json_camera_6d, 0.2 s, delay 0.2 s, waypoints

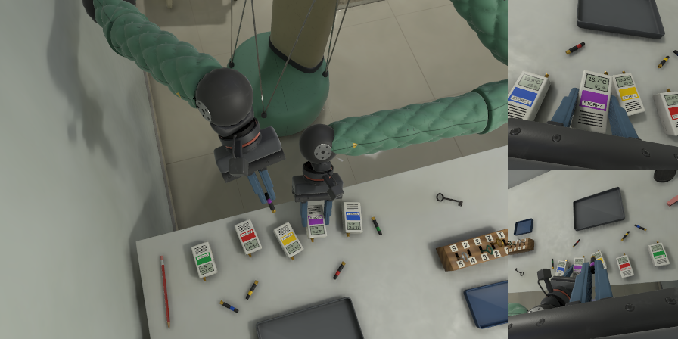R 23 46 658, 33 76 56, -93 37 3, 7. L 152 126 871, 4 88 48, -100 8 -5, 44. Camera 923, 0 -32 -95
{"right": {"position": [0.023, 0.046, 0.658], "rotation": [0.185, 0.535, -0.824, -0.927, 0.374, 0.034], "gripper": 0.007}, "left": {"position": [0.152, 0.126, 0.871], "rotation": [0.078, 0.477, -0.875, -0.996, 0.076, -0.048], "gripper": 0.044}}

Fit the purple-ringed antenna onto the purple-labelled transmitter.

{"right": {"position": [0.023, 0.046, 0.658], "rotation": [0.171, 0.541, -0.824, -0.929, 0.366, 0.048], "gripper": 0.000}, "left": {"position": [0.112, 0.160, 0.817], "rotation": [-0.190, 0.248, -0.950, -0.873, -0.485, 0.048], "gripper": 0.034}}
